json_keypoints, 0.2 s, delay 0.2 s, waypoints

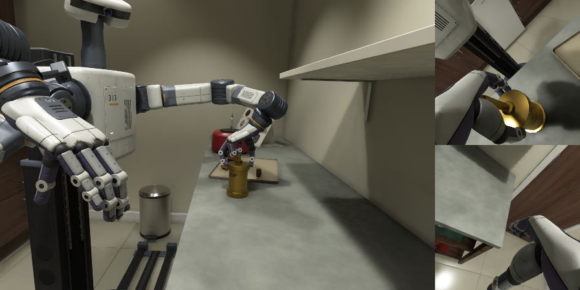R 341 -470 1000, 0 0 -100, 100 0 0, 96, tips 15 -12 123, 21 106 124, 4 106 125, -13 107 122, -28 104 102. L 480 128 913, 1 -1 -100, 100 2 1, 67, tips 18 -4 124, 24 -86 125, 6 -86 124, -10 -43 56, -22 -42 51. Base. Camera 582 -774 1147, -19 96 -19, 98 20 3
{"right": {"points": [340.7, -470.0, 1120.4, 282.8, -470.0, 1000.3, 398.8, -470.0, 1000.5], "thumb": [14.9, -12.0, 123.1], "index": [21.1, 105.7, 124.2], "middle": [3.9, 106.3, 125.3], "ring": [-12.6, 106.7, 121.6], "little": [-28.1, 104.4, 102.2]}, "left": {"points": [478.5, 128.8, 1033.1, 523.5, 129.0, 913.6, 436.6, 127.4, 912.5], "thumb": [18.1, -3.7, 124.3], "index": [23.7, -85.7, 125.0], "middle": [5.9, -85.5, 124.4], "ring": [-10.3, -42.9, 56.0], "little": [-22.0, -41.8, 50.9]}, "base": [0.0, 0.0, 0.000]}

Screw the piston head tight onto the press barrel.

{"right": {"points": [343.8, -469.2, 1120.4, 285.7, -469.2, 1000.4, 401.7, -469.3, 1000.4]}, "left": {"points": [482.0, 129.4, 1020.5, 512.9, 112.2, 900.3, 449.9, 147.0, 900.7], "thumb": [16.6, -36.6, 121.1], "index": [22.9, -70.6, 124.2], "middle": [6.2, -71.2, 122.0], "ring": [-9.7, -41.6, 56.1], "little": [-21.6, -41.8, 50.7]}, "base": [-0.1, 0.2, -0.001]}
